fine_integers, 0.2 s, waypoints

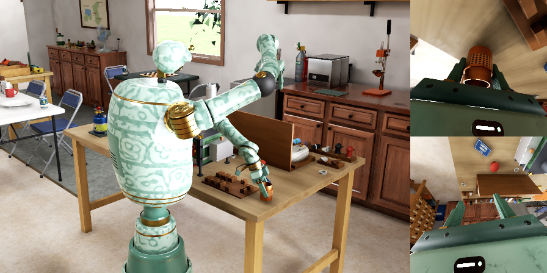R 565 -8 504, 34 25 -91, -58 81 0, 66. L 493 -106 42, 32 -28 -90, 65 76 0, 55. Base. Camera -489 -1577 872, 40 86 -31, 91 -42 0
56504,-821,50407,-8276,25961,1879,6644,49292,-10589,4235,9407,25543,-2132,5524,0,0,0

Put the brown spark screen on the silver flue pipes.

56488,-798,50416,-8279,25962,1867,6643,49305,-9712,7281,9069,25656,-2059,4526,-6,11,2
